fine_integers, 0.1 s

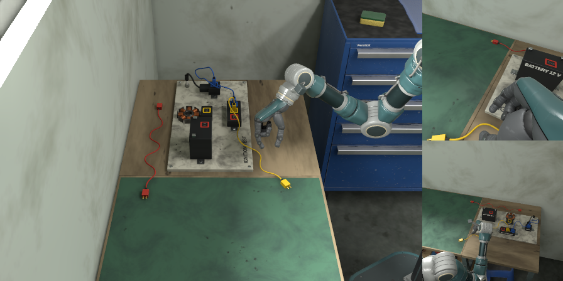R 449 -366 93, 17 46 -87, 91 -42 -4, 18, tips 15 24 124, 15 70 126, 7 43 74, -10 41 66, -22 39 60. Base. Camera 1163 577 1096, -36 -67 -65, -88 48 -1
44895,-36642,9279,-23447,-14875,-5683,1824,1481,2352,12402,1525,7014,12560,662,4340,7368,-987,4061,6613,-2161,3942,5956,0,0,0

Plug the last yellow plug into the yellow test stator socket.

45128,-34655,8036,-21826,-16447,-5730,1802,1503,2401,12486,1514,7031,12562,659,4341,7379,-988,4065,6628,-2131,3967,5876,-10,-16,0
